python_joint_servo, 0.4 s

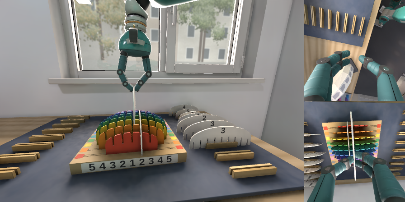R joints 125 17 -73 63 100 -92 -37, 499 139 197, -2 6 -100, -34 94 6, 0, tips 0 -8 145, 12 7 146, -12 7 146. L joints 126 143 -80 130 -69 103 -138, 243 477 259, 5 2 -100, -90 -44 -6, 20, tips 0 19 145, 12 -18 147, -12 -18 147. Torso joints 400. Base. Head 12 12. Camera 189 19 221, 96 20 -21, 21 -98 0
right.servo_j([2.184, 0.302, -1.281, 1.098, 1.746, -1.604, -0.643])
right.gripper.move(0.000)
right.move_thumb(0.000, -0.008, 0.145)
right.move_index(0.012, 0.007, 0.146)
right.move_middle(-0.012, 0.007, 0.146)
left.servo_j([2.193, 2.503, -1.395, 2.271, -1.198, 1.804, -2.406])
left.gripper.move(0.020)
left.move_thumb(0.000, 0.019, 0.145)
left.move_index(0.012, -0.018, 0.147)
left.move_middle(-0.012, -0.018, 0.147)
torso.move(0.400)
base.move(0.000, 0.000, 0.000)
head.move(0.206, 0.208)

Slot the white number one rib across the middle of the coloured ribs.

right.servo_j([2.184, 0.278, -1.283, 1.072, 1.737, -1.596, -0.644])
right.move_thumb(0.000, -0.002, 0.142)
right.move_index(0.012, 0.002, 0.144)
right.move_middle(-0.012, 0.002, 0.144)
left.servo_j([2.193, 2.504, -1.396, 2.270, -1.198, 1.804, -2.407])
